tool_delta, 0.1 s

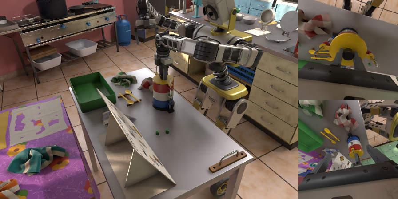R -25 449 1295, 9 91 -41, 98 0 22, 110. L 57 570 1077, 1 100 0, 46 0 -89, 31. Base. Camera 757, -2 56 83, 100 4 0

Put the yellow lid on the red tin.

R500500500 L500500505500500500469
